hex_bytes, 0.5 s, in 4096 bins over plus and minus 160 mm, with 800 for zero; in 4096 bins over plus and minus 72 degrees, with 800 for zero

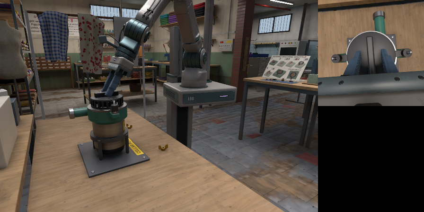R -175 128 652, -45 86 -23, -48 -2 87, 41. Base. Camera 355, 0 27 96, 100 1 0

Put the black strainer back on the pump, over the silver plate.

84385571D8057F17F1A27800800800
